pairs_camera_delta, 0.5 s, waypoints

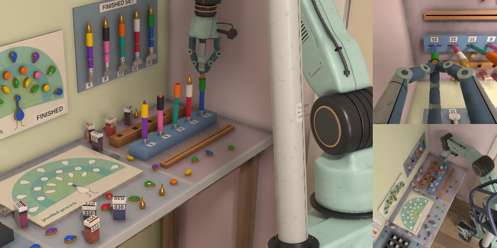R 45 -155 1701, -4 91 41, -93 12 -35, 1, tips 0 -8 146, 9 5 147, -7 4 146. Camera 733, 2 -91 -41

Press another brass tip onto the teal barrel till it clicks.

position x=-40 y=-28 z=-8 rotation rx=+1.0 ry=+8.4 rz=+5.8 grip=+22 thumb thumb_x=+0 thumb_y=-11 thumb_z=+0 index index_x=+9 index_y=+5 index_z=+0 middle middle_x=-10 middle_y=+6 middle_z=+0
